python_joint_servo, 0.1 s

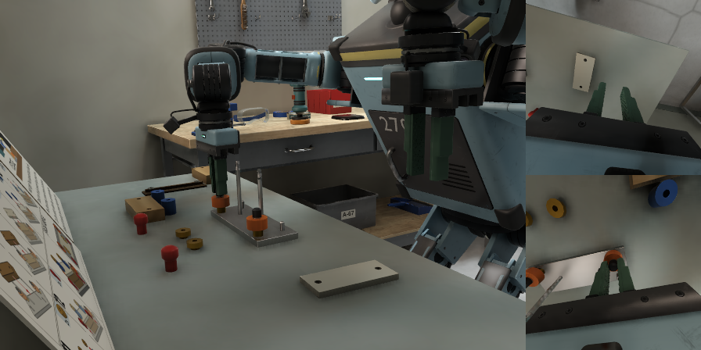R joints 128 26 -101 95 97 -82 68, 525 -101 63, 0 0 -100, 0 -100 0, 15. L joints 141 71 -95 114 -78 100 44, 442 368 168, 0 0 -100, 0 100 0, 27. Torso joints 361. Base. Camera 864 785 290, -43 -88 -21, -89 45 -5
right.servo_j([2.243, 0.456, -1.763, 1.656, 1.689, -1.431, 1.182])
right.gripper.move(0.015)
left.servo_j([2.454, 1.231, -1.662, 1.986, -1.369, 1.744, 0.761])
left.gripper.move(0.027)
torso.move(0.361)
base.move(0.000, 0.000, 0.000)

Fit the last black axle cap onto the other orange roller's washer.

right.servo_j([2.231, 0.454, -1.769, 1.652, 1.679, -1.422, 1.181])
right.gripper.move(0.000)
left.servo_j([2.453, 1.229, -1.663, 1.983, -1.369, 1.744, 0.760])
